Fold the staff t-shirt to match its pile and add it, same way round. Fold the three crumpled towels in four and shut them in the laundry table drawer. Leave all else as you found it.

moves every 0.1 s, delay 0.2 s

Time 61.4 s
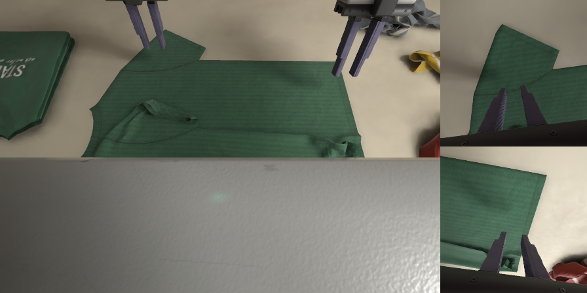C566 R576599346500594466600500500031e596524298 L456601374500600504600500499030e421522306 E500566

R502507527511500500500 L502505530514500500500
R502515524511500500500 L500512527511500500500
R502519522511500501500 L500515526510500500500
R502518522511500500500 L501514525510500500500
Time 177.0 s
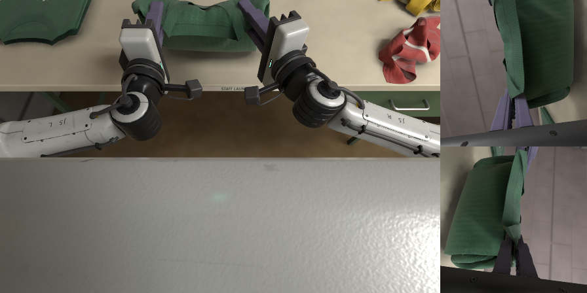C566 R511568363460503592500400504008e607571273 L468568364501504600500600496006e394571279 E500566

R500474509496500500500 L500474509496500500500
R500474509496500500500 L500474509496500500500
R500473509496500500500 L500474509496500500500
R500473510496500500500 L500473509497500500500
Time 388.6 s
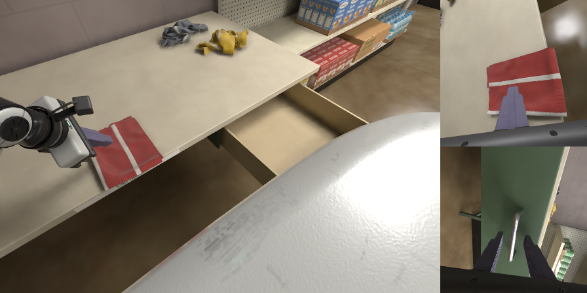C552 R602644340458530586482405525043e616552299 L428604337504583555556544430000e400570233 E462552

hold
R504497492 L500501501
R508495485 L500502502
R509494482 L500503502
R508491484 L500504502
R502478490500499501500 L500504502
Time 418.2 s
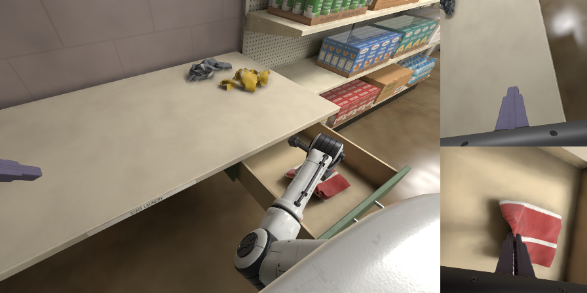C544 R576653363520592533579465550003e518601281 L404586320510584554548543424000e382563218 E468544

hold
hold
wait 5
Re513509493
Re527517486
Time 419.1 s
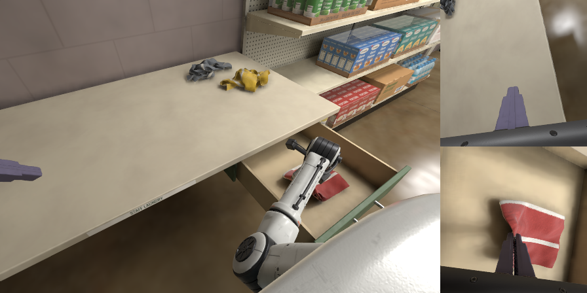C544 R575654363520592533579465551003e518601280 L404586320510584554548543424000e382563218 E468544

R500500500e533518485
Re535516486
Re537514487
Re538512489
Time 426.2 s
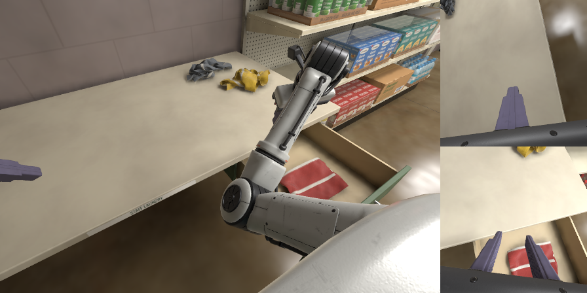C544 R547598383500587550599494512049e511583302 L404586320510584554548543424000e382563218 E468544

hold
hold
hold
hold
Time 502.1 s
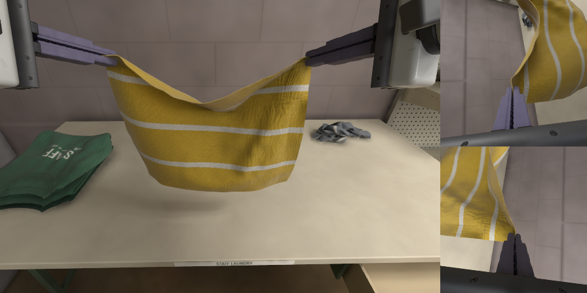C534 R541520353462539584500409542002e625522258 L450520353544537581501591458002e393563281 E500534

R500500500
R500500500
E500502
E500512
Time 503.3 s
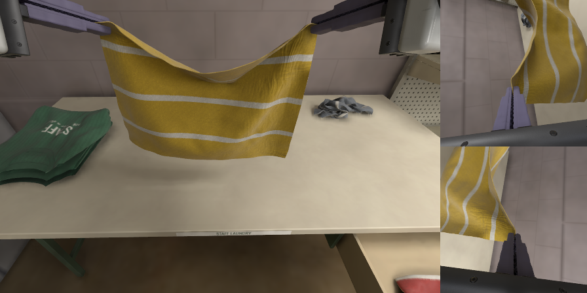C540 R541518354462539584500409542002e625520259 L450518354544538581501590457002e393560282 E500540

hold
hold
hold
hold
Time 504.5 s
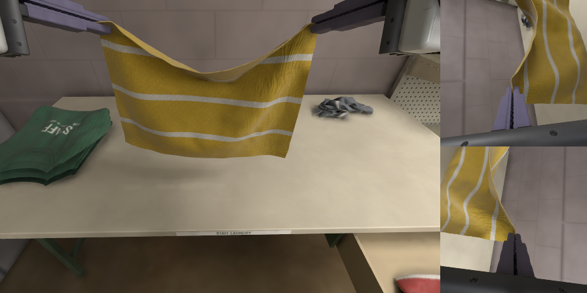C540 R541518354462539584500409542002e625520259 L450518354544538581501590457002e393560282 E500540

hold
hold
hold
hold
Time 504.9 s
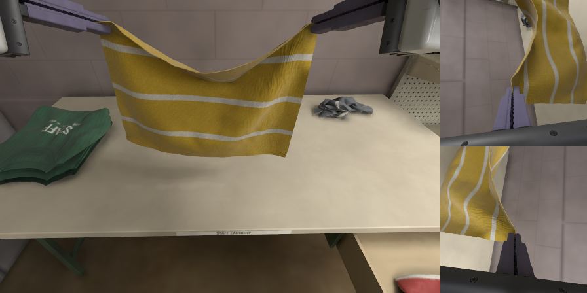C540 R541518354462539584500409542002e625520259 L450518354544538581501590457002e393560282 E500540

hold
hold
hold
hold
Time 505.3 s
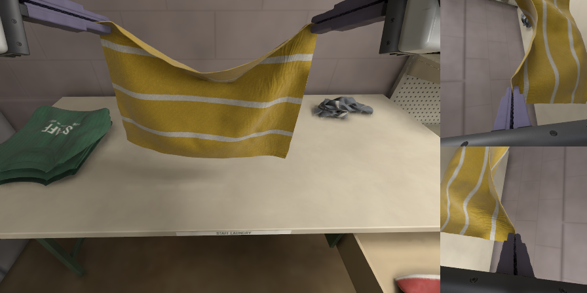C540 R542518354462539584500409542002e625520259 L450518354544538581501590457002e393560282 E500540

hold
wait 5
R504513492497499499500 L498516492498500500500
R509526484495499499500 L495532484496500500500
R511530482495500500500e511509481 L494538481495501500500e490526479
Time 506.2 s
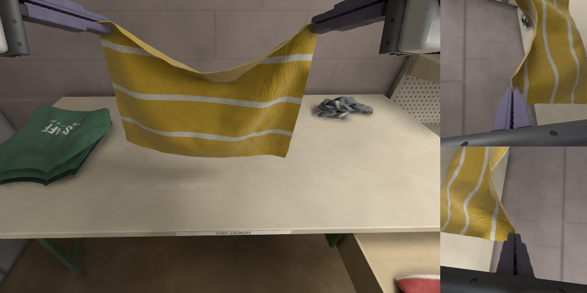C540 R542520353462540583500410544002e626521258 L450521352544539581501590456002e392562281 E500540

R510530482494500500500 L494538481495501500500e492524478
R510530482494499499500 L494538482494500500500e491523476
R510530484494499499500 L495536484494500500500e493520477
R506525496 L496530496496500501500
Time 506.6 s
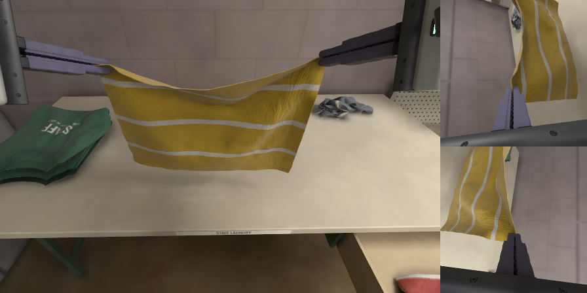C540 R546532346461546580500413550002e630524252 L448535345545543578501587451002e389571273 E500540

R502521509498500500500 L498523509497500501500
R500520516498500500500 L499520515
R500519516498500500500 L500518516498500500500
R500518515 L500518515
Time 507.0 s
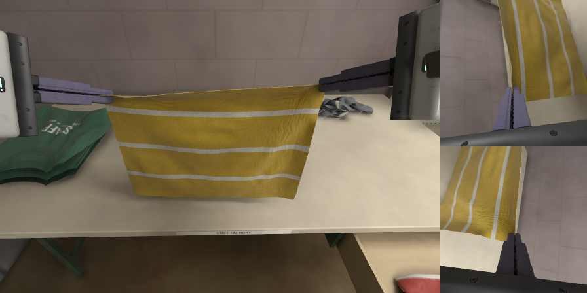C540 R548543346461550577499416554002e632528248 L446547345544548576501584446002e387578266 E500540

R500518515499500499500 L500518515499500500500
R500518517 L500518517499500500500
R499518520499500500500 L499518519
R499519521 L499518519
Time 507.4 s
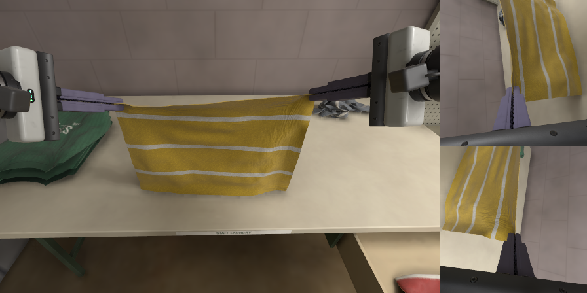C540 R548552354461552576498417556002e630529254 L446556353545550574500583444002e389582264 E500540

R500518521 L500518519e509508502
R500518520 L500517520
R500518520 L500517520499500500500
R500518521500501500500e492502514 L499517519
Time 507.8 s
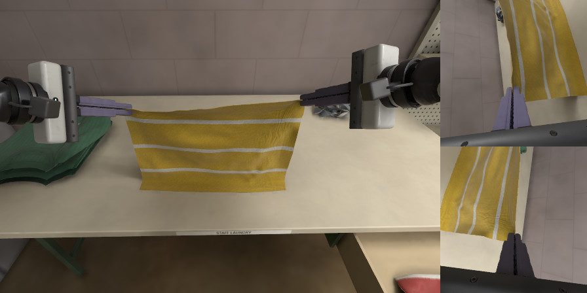C540 R548559362461553576498418557002e628531258 L446563360545550574500583444002e392584265 E500540

R500518521499501500500e492499513 L499517519
R499518520e492503513 L499518519
R499517521 L499517520
R500517521500500500500 L500515519
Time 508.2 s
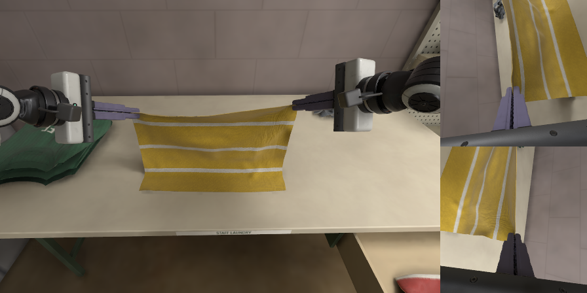C540 R548568373462553575499418557002e624532265 L446572370545551573500582443002e396586267 E500540

R500516520 L500515519
R500516519 L499515519
R500516519 L499515519
R500516520 L500515519
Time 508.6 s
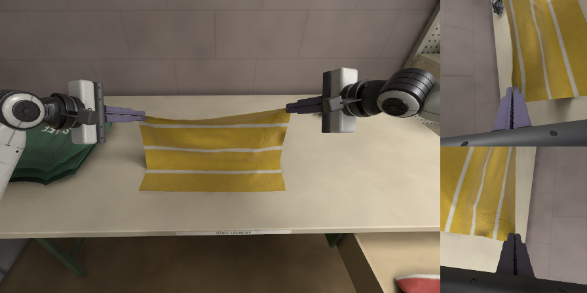C540 R548576382461553575499418558002e619535271 L446579379545551573500582443002e399586269 E500540

R500516521 L500514519
R500516520 L499514519
R500515519 L499514518
R500512518 L500511516
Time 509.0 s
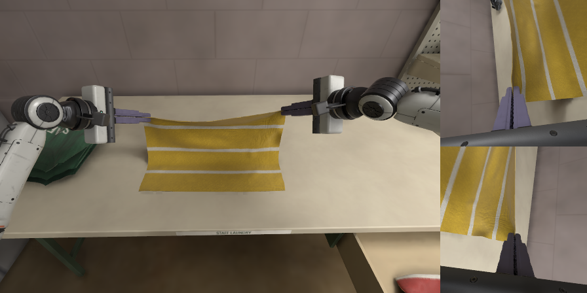C540 R548583391461554575499418558002e614538277 L446586388545551573500582443002e402586272 E500540

R500509516 L500509515
R500508515 L499508514
R500508515e488502510 L500508514
R500509515 L499508514
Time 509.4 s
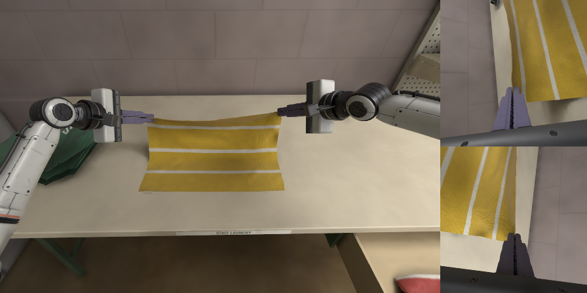C540 R548588398461553575499418557002e609541282 L446590395545551574500582443002e406584276 E500540

R500509515 L499508514
R500509515 L500508514
R500508515 L500507513
R500505509 L500505507
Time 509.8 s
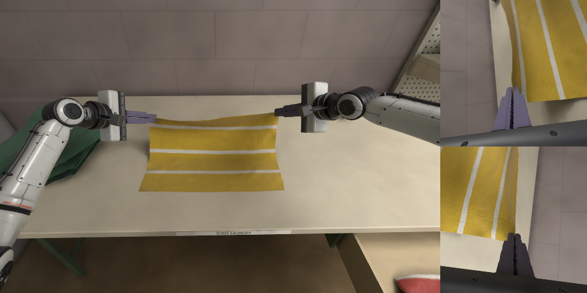C540 R548592405461553575499418558002e603544286 L446594401545551574500582443002e409582280 E500540

L500501502
hold
hold
hold
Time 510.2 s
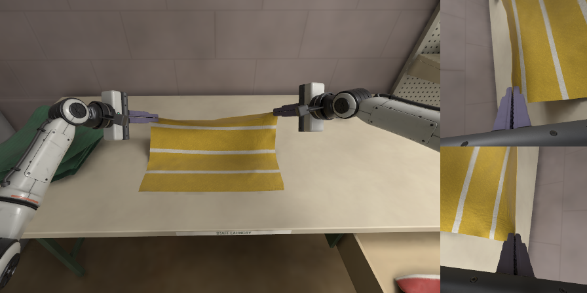C540 R548593407462553575499418557002e601545287 L446595403545551574500582443002e410582281 E500540

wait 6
R499498490499500500500 L498499492498500500500
R498497480497500500500 L497498483497499500500
R498495475497500500500 L496497480497499499500
R498496475497500500500e515488489 L496499480496500499500e493507491
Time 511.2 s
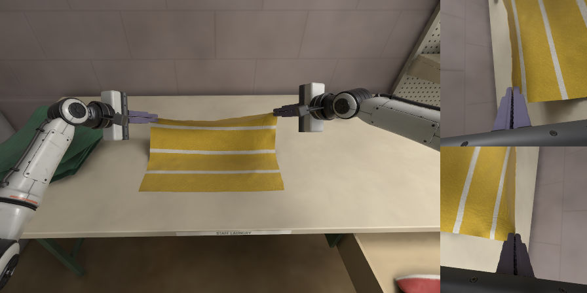C540 R547593405462554575499418558002e602544286 L445595401545552573500582442002e409582280 E500540

R498497476496500500500e513488491 L497499481496501500500
R498498476496500500500 L497499481496500500500
R498504478496500500500 L498503483496500500500
R500511480496500500500 L500509485496500500500
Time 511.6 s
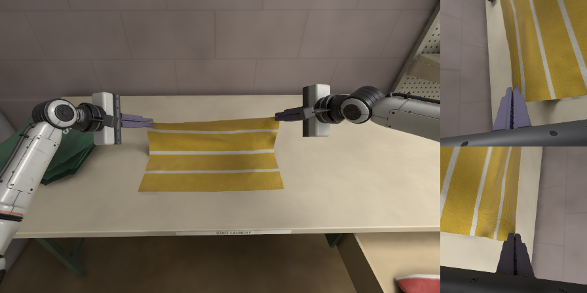C540 R546590393462558572499422562002e611538280 L444594392544556570501578438002e404585275 E500540

R500515481496499500500 L500513486497500500500
R500516481497499500500 L500513485497500500500
R501515481497500500500 L501512485496501500500
R500515481496500500500 L501512486496500500500
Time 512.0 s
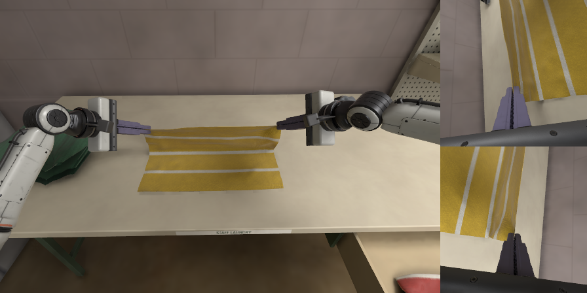C540 R546595385462561569499425566002e614539277 L443598385544559568501575434002e402588270 E500540

R500515481496500500500 L500513486496500500500
R500515480496500500500 L500513485497500500500
R500515481496500500500 L500513485497500500500
R500516483497500500500 L501513486497500500500
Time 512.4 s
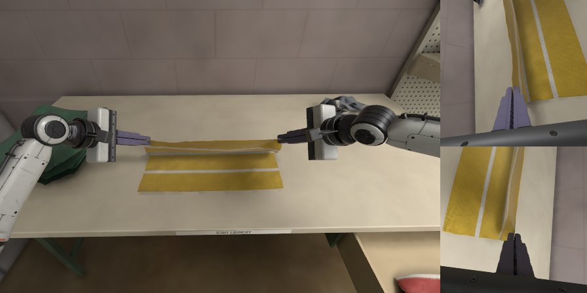C540 R546601376462565566499429570002e618541273 L443603378544563564501571430002e400590266 E500540

R501516484497500500500 L500514486496501500500
R501516483497500500500 L500515486496501500500
R500516483497500500500 L500514486497500500500
R500516483497500500500 L501514485497500499500
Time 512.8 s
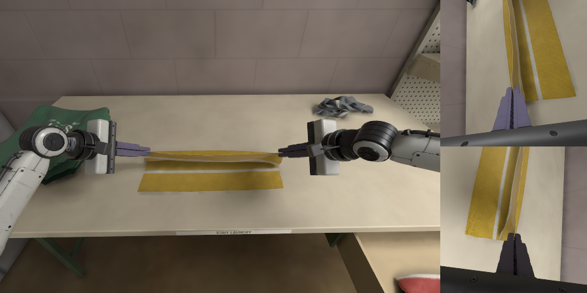C540 R546608368462568563499432573002e620543271 L444609372544566561501568426002e398592262 E500540

R500515484497500500500e503500496 L501513486497500500500
R500515485497499500500 L500513487497500500500
R500509491 L500509492
R500503496499500500500 L500503497
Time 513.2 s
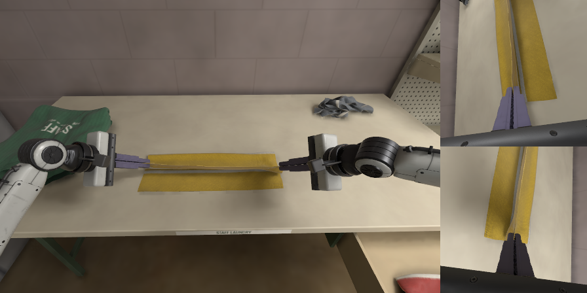C540 R546614362462570560499435576002e621544269 L444615366545568558501565424002e397594258 E500540

hold
hold
hold
hold
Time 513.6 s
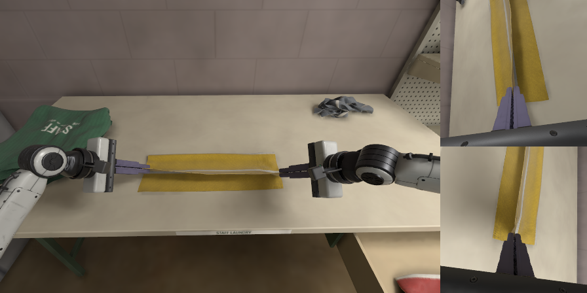C540 R546617359462571559499436577002e621544268 L444617364545569557501564423002e397594256 E500540

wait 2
R500503498501500500500 L500502498501500500500
R500505496502500500500 L500504495502500500500
R500505495502500500500 L500505493502500500500
R500505495502500500500 L500506493502500500500
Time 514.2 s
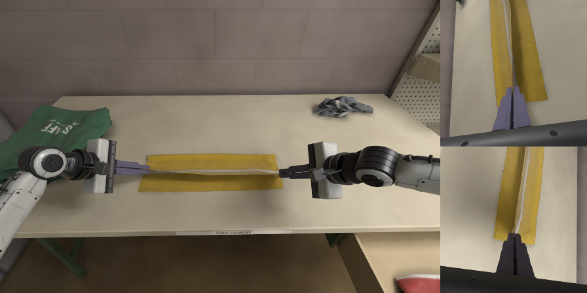C540 R546618358462570560499435576002e622545267 L444618363545568558501565424002e396595254 E500540

R500506494 L500506494502500500500
R500506495501500500500 L501506495
R501504497 L500504496
hold
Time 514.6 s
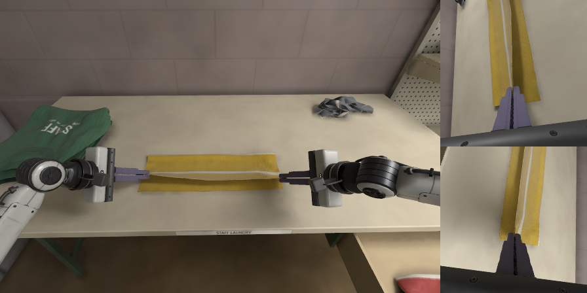C540 R546620356462569561499433574002e623548266 L444620360545566560501567426002e396597250 E500540

hold
hold
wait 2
R500500500501500500514 L500500500501500500514
hold
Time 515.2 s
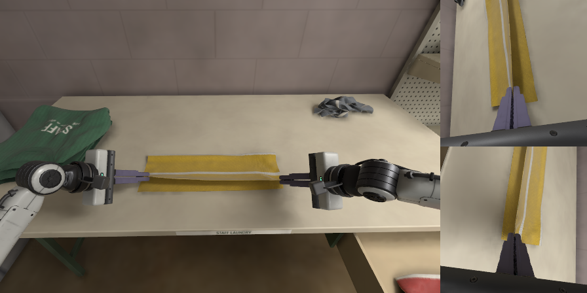C540 R546621356462569562499433574002e623548265 L444621360545566560501567425002e396597249 E500540

R500500500
hold
hold
hold
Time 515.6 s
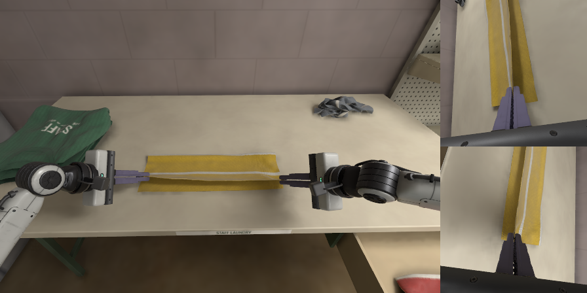C540 R546621356462568562499432574016e623548265 L444621360545566561501567426002e395597249 E500540

hold
hold
hold
hold
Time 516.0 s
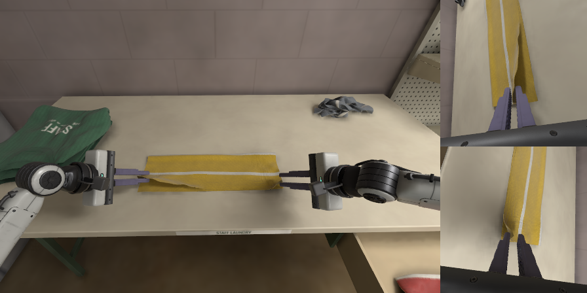C540 R546621356462568562499432574016e623548265 L444621360545566561501567426016e396597249 E500540

hold
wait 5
R503493495 L497493495
R506486490 L493487490
R507484488 L491484488e493496493
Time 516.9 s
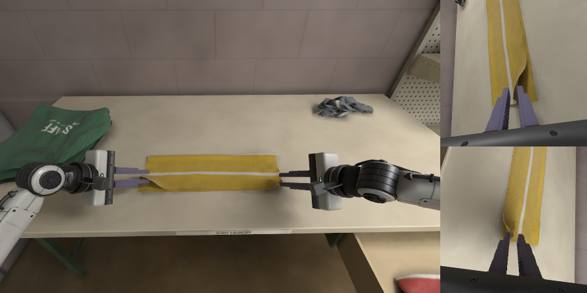C540 R547620355462568562499432574016e624548264 L443620359545566561501567426016e395597248 E500540

R507484488 L492485489
R508485489 L492485489
R507486489 L493486489
R503491493 L496491494
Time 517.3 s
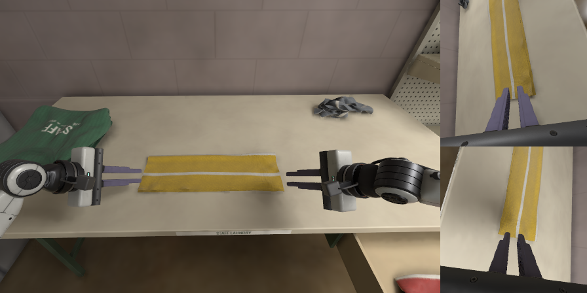C540 R550613350462568562499432574016e628544258 L439613354544566561501567426016e391595245 E500540

R501497498
hold
L500500500
hold
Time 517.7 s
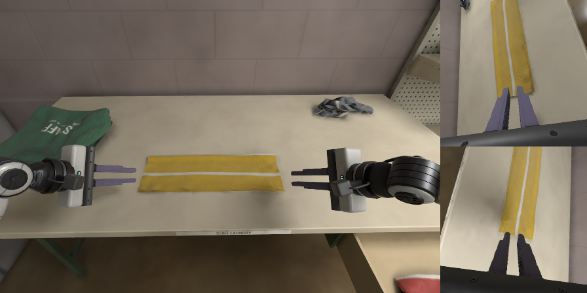C540 R551610348462568562499432574016e629543256 L438611352545566561501567426016e390594244 E500540

hold
R495500504495500500534 L504499504499493502484
R490500508491500500500 L508498508498486504500
R488500510490500500500 L510497510497483505500
R489501509490500500500 L510496510497483505500
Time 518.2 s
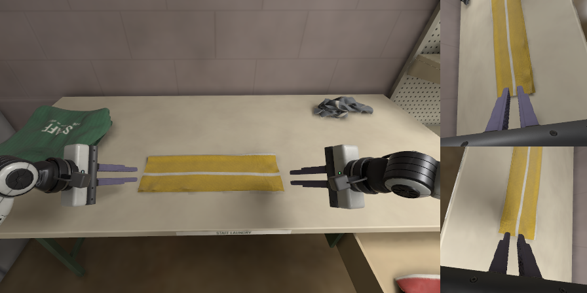C540 R549610350461572557499437578016e627542260 L440610354536568564507566425016e392595247 E500540

R489500508491500500500 L510495510498484504500
R489500508491500501500 L509496509498484504500
R489499509491500501500 L509496508498483505500
R489499509490500500500 L509496508498483505500
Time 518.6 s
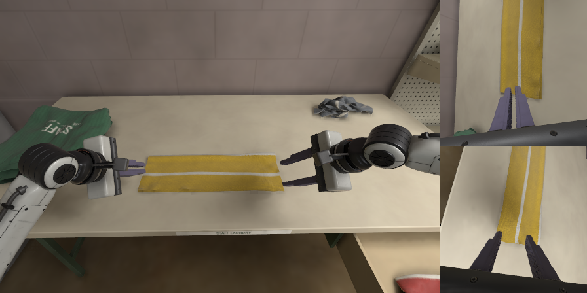C540 R544611354461580546499450586050e621540269 L444609358515572568521564427000e402598256 E500540

R489500508490500500500 L509497508498484504500
R489500508491500500500 L509498508498484504500
R488504509491500500500 L509503508498484505500
R487508511490500501500 L508509509498483505500
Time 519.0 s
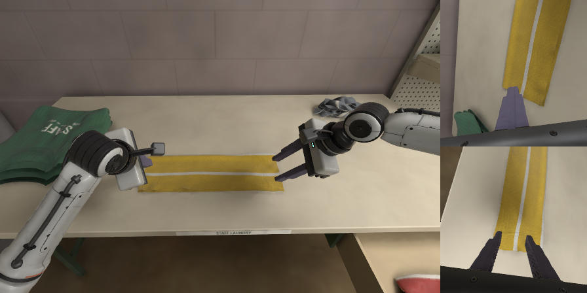C540 R539610358460585534499463593050e613539278 L448607362493574566535564432000e414597267 E500540

R487511511490500501500 L508513509498483504500
R487511511491500500500 L509513509498484504500
R487510511491500500500 L509513508498484504500
R487510511491500501500 L509513508498484504500
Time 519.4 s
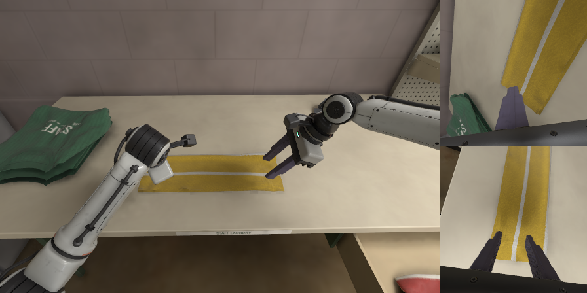C540 R533615362459589520499478597050e602542287 L452612366471575559547565441000e428595274 E500540

R487510511491500500500 L509513508498484505500
R488510511491500500500 L509512508498484505500
R488509511491500500500 L508511507498485504500
R489509511492500500500 L508511506498486503500
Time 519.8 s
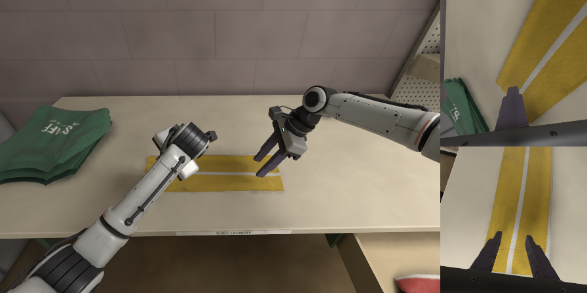C540 R528619367458591506499492600050e586546295 L456618369452574547556567452000e443589281 E500540

R492510507495500500500 L505512504499490502500
R498512502 L502513501
R502509501 L500510500
hold
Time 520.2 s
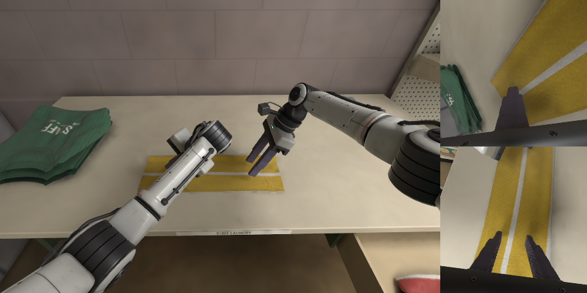C540 R524623369458591498498501600050e570550298 L458623371443573538561568459000e453583285 E500540

hold
hold
hold
hold
R500502500 L500502500
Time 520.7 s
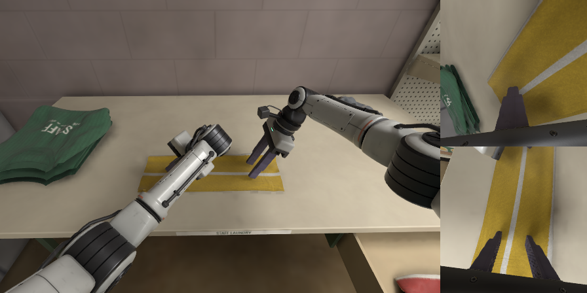C540 R524624370458591499499501600050e570550298 L458624371444573538561568459000e453583284 E500540

R500504500 L500504500
R500504500 L501504500
R500503500501501501500 L501504500
R499502500
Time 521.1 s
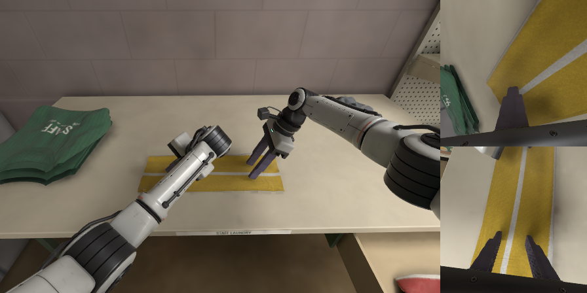C540 R524626370458591499499501600050e569551298 L459625371444573538561568459000e453583284 E500540

R500501500500500500500
L500501499499501500500
hold
hold
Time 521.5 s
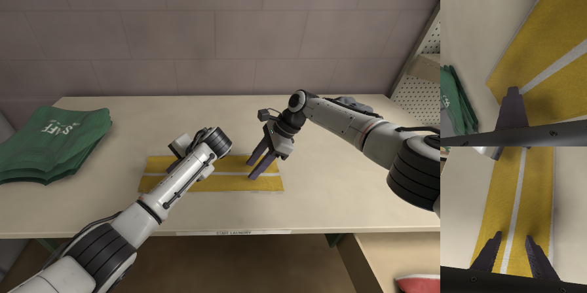C540 R524626370458591500499500600050e570551298 L459626371444573538560568458000e453584284 E500540

R500501500 L499501500
L499502500
R500501500 L500503500
R500502500
R500502500
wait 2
R500502494500505500500e524496496 L500503506500505500500
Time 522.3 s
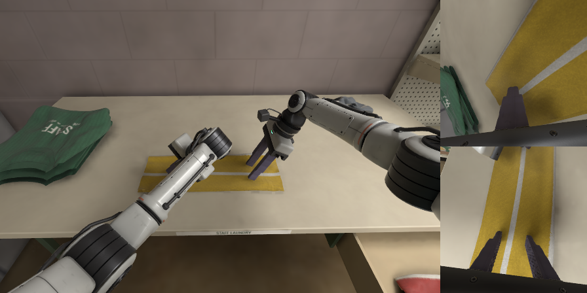C540 R524626370458591500499500600050e570551298 L459626371444573539560568458000e453584284 E500540

R500502488500511500500e541492494 L500503512500510500500
R500502485500513500500e540492491 L501503515499513500500
R498502485500513500500 L502503515499513499500
R497502484499513500500 L503503515500513499500
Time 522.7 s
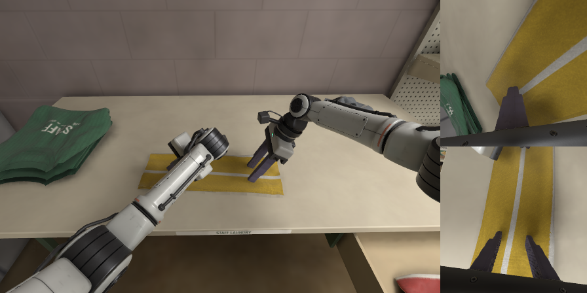C540 R524626366458591506512499599050e583548296 L459625375449573545554568451000e450585284 E500540

R497502485499513500500 L504503515500513500500
R496502486499512500500 L504503514500513500500
R495502486500512500500 L505503514500513500500
R494502486500513500500 L506503514500514499500
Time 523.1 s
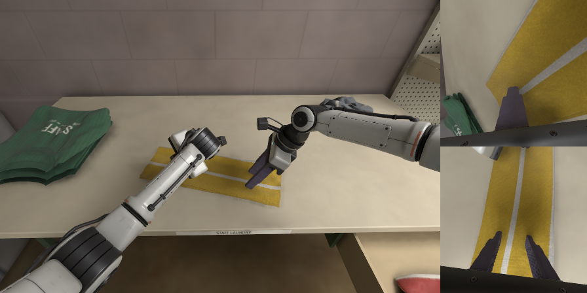C540 R523626360460591514531499595050e593545292 L461625381458573554544568442000e446586284 E500540

R494502486499513500500 L506503514500514499500
R493502486499512500500 L507503514500513500500
R493502487500513500500 L508503513499513500500
R493502488500513500500e501488500 L509503513499513499500
